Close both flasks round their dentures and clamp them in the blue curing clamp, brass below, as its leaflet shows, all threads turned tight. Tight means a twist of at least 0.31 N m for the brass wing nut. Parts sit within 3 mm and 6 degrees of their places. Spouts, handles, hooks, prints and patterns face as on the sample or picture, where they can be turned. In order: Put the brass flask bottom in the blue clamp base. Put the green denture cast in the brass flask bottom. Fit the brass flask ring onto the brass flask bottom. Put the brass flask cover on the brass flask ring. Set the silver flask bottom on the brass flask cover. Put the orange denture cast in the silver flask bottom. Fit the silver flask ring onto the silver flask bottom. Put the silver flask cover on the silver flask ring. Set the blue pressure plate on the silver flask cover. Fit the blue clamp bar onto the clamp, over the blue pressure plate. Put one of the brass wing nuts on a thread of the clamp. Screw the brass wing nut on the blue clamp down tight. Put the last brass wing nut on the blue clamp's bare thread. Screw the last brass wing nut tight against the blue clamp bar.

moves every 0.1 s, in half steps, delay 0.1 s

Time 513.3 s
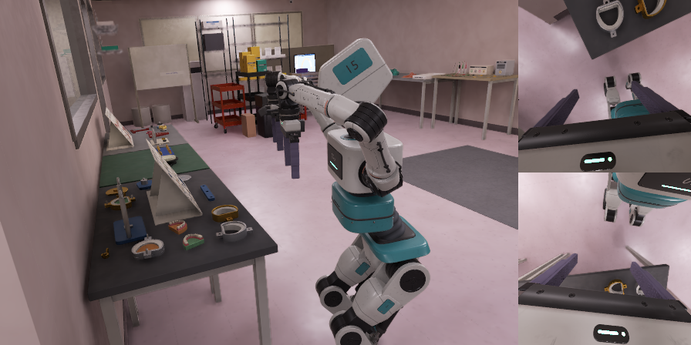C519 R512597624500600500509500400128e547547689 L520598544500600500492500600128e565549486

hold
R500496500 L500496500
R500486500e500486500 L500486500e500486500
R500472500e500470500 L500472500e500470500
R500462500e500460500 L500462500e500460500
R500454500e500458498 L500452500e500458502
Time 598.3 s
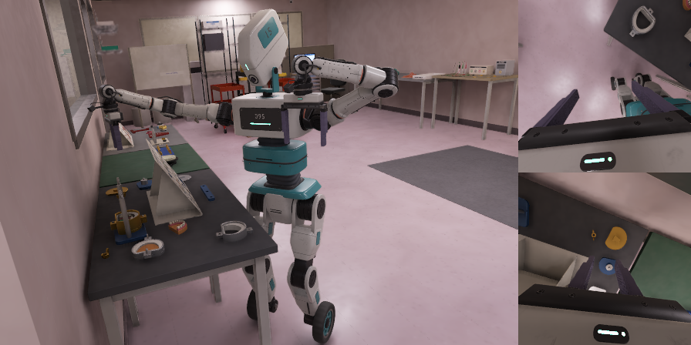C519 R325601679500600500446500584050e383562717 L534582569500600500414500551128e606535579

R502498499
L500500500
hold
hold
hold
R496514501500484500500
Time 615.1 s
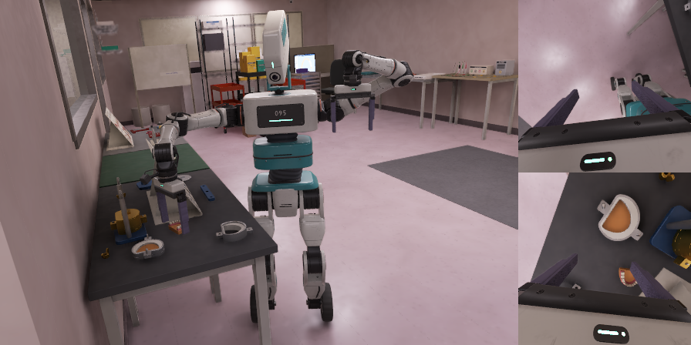C519 R416642543500600500432500574128e412566618 L585582608500600500400500505128e644536649

hold
B502500502
B506500509
B513500519
B520500530
R503502495 B526501539
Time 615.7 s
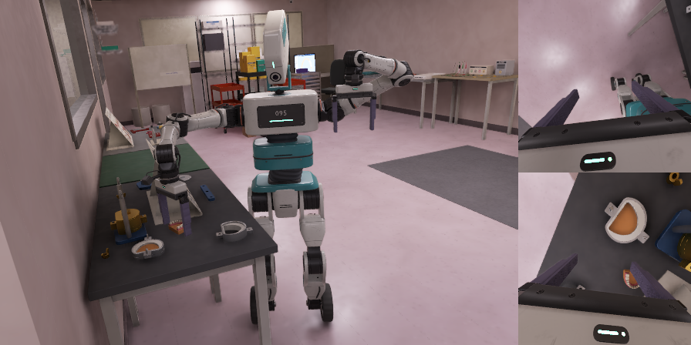C519 R420642538500600499430500572128e414566612 L587582607500600500400500502128e645536650

B531502548
L502500500 B536502555
R502500500 B541502562
L502500500 B545503568
R502500498 B547503572
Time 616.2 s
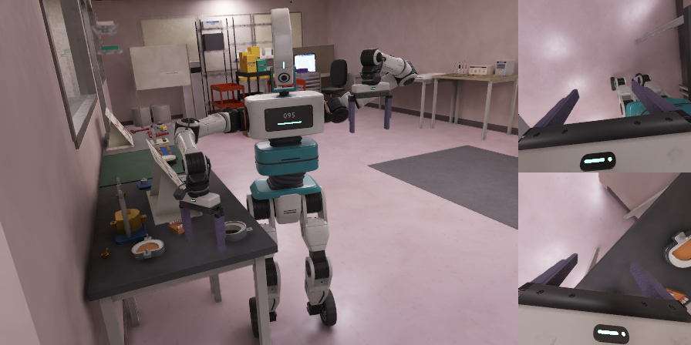C519 R453642503500600500418500557128e432566575 L602582603500600500401500483128e651536657

B549503575
B550504577
B551504578
B550504577
B549503574
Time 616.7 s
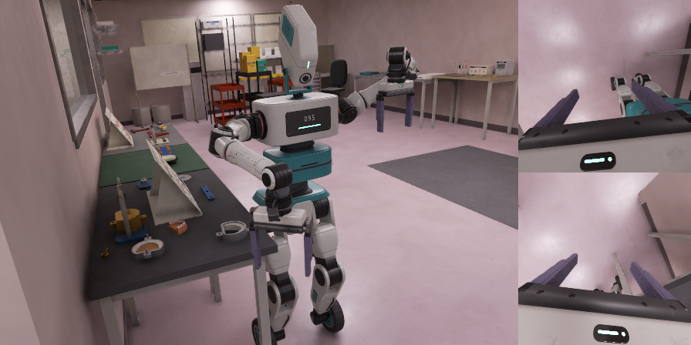C519 R513642464500600500405500530128e473566527 L627582604500600500411500455128e657536669

L499500502 B546503571
B543503566
B539502560
B535502553
B529501545
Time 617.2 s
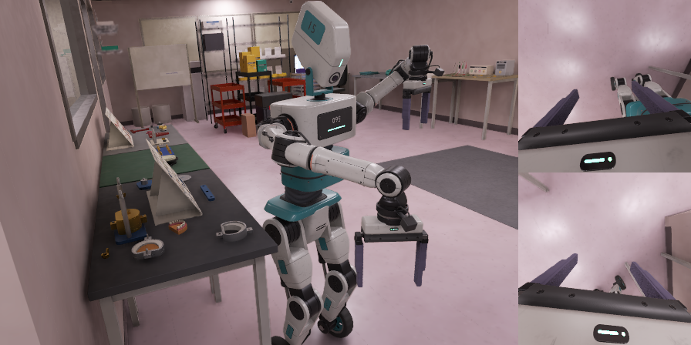C519 R575642445500600500400500504128e520566495 L648582610500600500426500433128e660536681

R497498500 B523501536
L497500500 B517501527
R496498499 L498500499 B511500517
R496500499 B505500507
L498498499 B501500498
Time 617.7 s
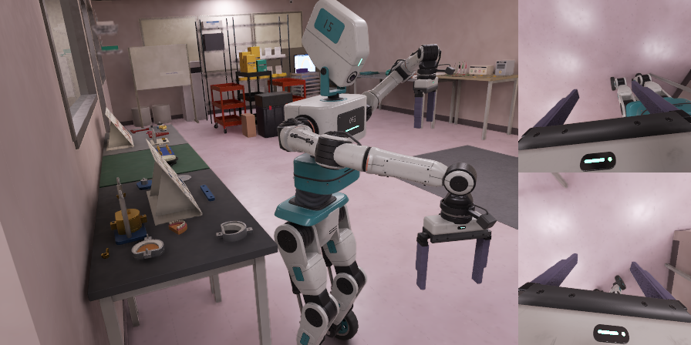C519 R606642442500600500400500491128e544566485 L657583615500600500435500424128e660536687

B500500490
B500500483
B500500476
R498500499 L498500499 B500500469
L498500499 B500500462
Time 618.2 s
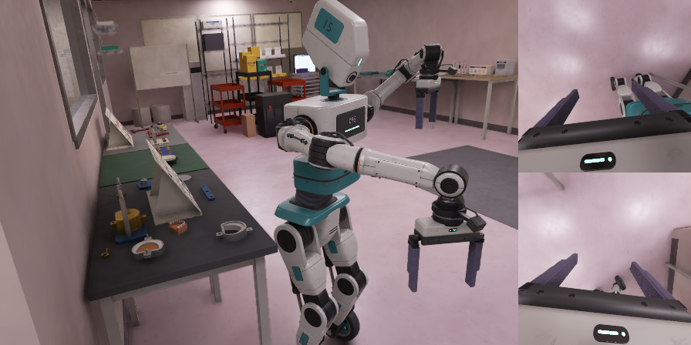C519 R597642439500600499400500496128e538566485 L657582610500600500432500427128e663536682

B500500456
B500500450
B500500444
R498500499 B500500439
L498500499 B500500434
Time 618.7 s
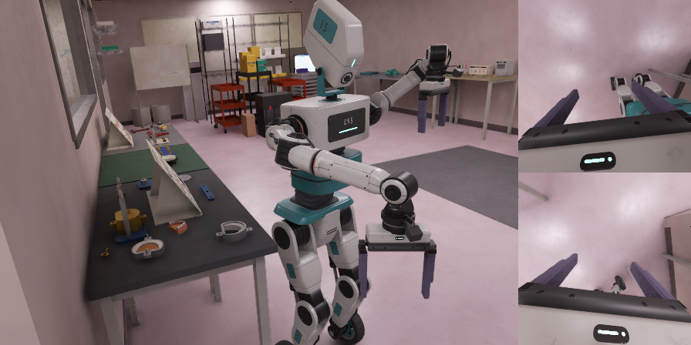C519 R565642434500600499401500514128e515566490 L655583591500600500420500441128e674536661

B500500430
B501500427
R499500502 B501500424
L500500498 B500500422
R498500500 B499500420
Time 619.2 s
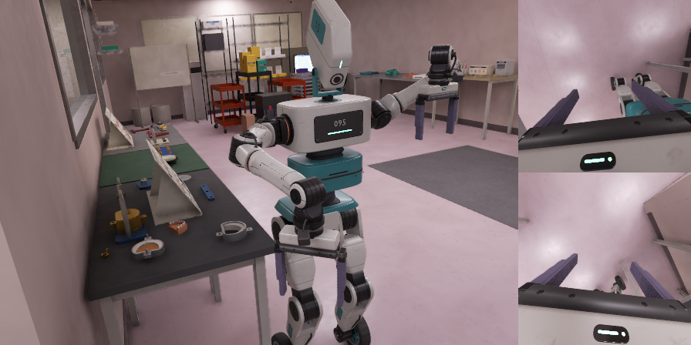C519 R516642437500600500409500540128e482566504 L645583564500600500406500465128e682536625

B500500419
B500500419
B500500419
B500500420
R500500502500502500500 B500500422
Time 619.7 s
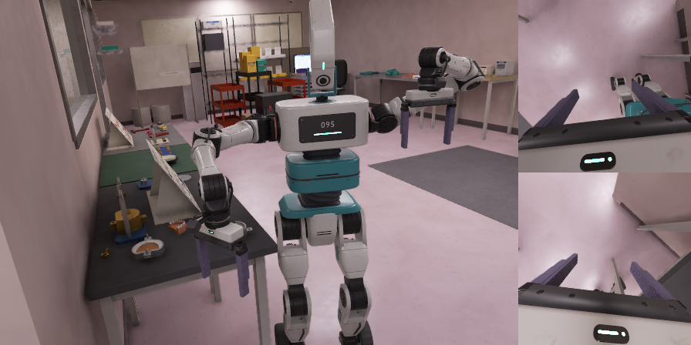C519 R463642458500600500426500567128e452566532 L625583537500600500400500496128e680535584

B500500424
B500500427
B500500430
B500500434
B500500439
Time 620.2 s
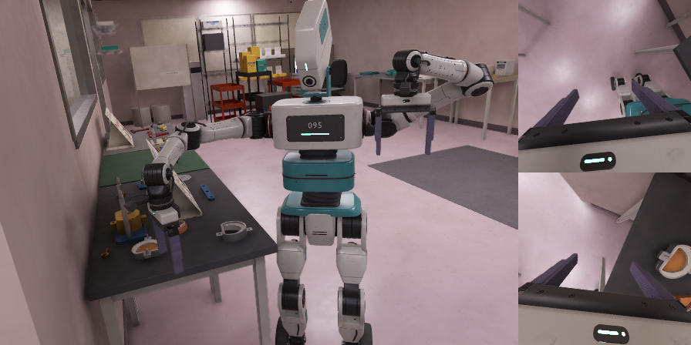C519 R422642490500600499449500586128e433566565 L600582520500600500403500525128e666535549

B500500445
R502500499 B500500450
L503500501 B500500456
B500500462
R502500499 B500500469
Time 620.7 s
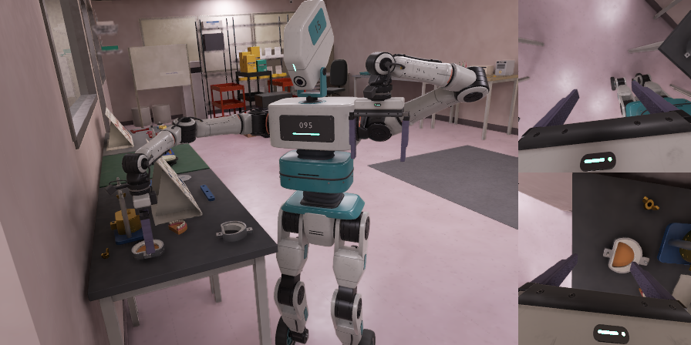C519 R399642520500600499468500595128e425566591 L580583512500600500410500544128e650536527

B500500475
B500500483
R500500497500498500500 B500500490
L503500500
hold
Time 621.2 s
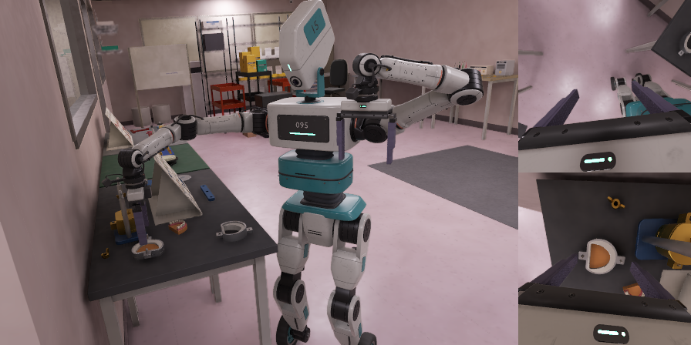C519 R392642533500600499476500597128e424566601 L571582510500600500415500552128e643536519

hold
hold
R505510496
R508522491502498499500
R508530491
